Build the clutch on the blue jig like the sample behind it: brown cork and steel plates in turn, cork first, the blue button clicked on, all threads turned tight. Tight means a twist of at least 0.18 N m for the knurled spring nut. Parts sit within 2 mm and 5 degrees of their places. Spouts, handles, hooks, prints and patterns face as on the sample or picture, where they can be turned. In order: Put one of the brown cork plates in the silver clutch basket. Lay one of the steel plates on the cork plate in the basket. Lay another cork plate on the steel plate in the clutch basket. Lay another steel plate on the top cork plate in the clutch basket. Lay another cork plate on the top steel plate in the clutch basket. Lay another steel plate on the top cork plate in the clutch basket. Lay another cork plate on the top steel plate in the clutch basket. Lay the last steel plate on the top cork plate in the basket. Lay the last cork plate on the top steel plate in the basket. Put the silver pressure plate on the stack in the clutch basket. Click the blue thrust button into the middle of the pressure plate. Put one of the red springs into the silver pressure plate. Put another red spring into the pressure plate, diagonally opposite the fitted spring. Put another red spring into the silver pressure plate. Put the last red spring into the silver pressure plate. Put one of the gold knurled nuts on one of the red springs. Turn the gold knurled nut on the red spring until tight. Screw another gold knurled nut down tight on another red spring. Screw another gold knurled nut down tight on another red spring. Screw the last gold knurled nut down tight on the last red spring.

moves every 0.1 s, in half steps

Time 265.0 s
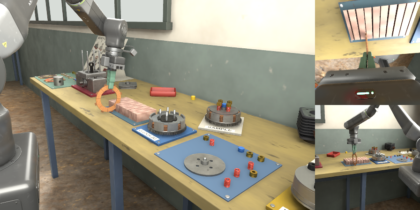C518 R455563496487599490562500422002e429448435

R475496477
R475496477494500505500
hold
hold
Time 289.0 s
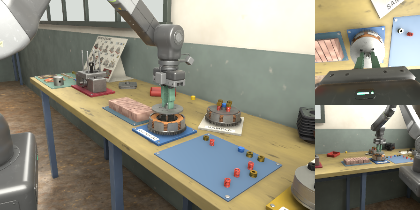C518 R513569452500600500562500422020e459444415

R499504498
hold
hold
R499510498
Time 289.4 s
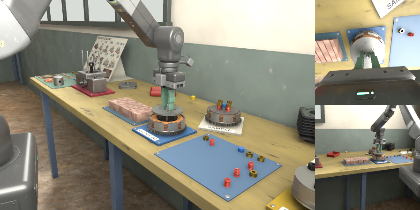C518 R513570452500600500562500422020e459444415

R499524498
R499530498
R499526498
R499514498
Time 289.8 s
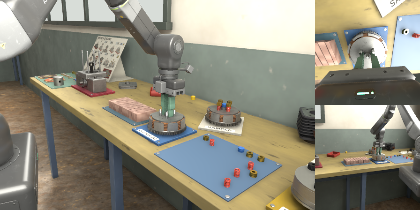C518 R513576452500600500562500422020e462447418

R498506496500500500510
R498500496500500500508
hold
R499500498500500500500
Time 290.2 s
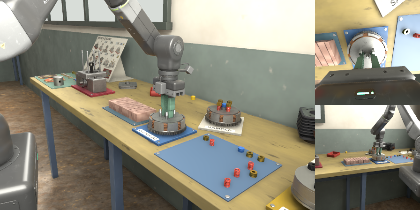C518 R513576452500600500562500422027e462448418

hold
hold
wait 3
R499482498
R501462497500500500503
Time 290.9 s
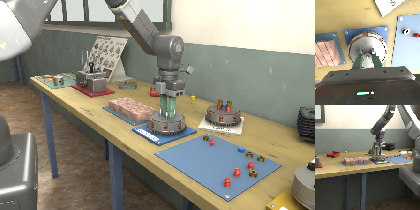C518 R513575452500600500562500422028e462447418

R507436492500498500500
R519428484500494500500
R543458465500488500500
R566498449500482500500
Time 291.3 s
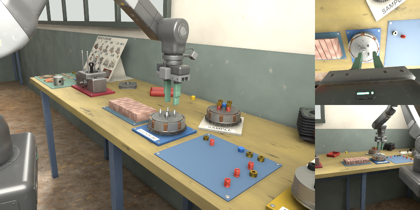C518 R518564448500600500566500425031e460442412

R580518441500478500500
R580522441500476500500
R578522442500478500500
R578524441500478500500
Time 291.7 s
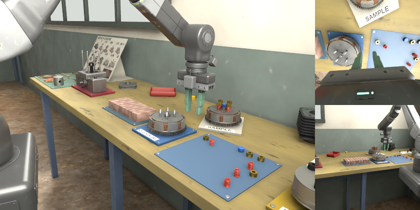C518 R535568436499600500578500437031e472448407

R578524441501478497500
R578522442501478497500
R578522442500478500500
R577524443500478500500
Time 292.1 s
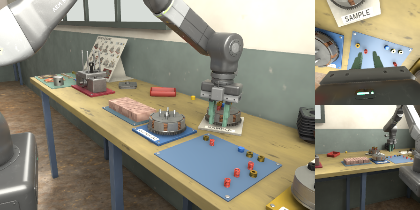C518 R553574424499600500587501451031e484456402

R575526444499478498500
R567528450499480498500
R542532468
R516534487500496500500
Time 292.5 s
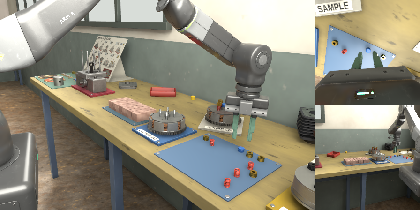C518 R567580414499600500593501463031e494466398

R502520499
hold
hold
R497498499
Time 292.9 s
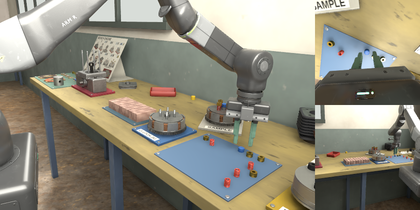C518 R567583414499600500593501463031e495468398

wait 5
R498498501
hold
hold
hold
R498508501
R496518502
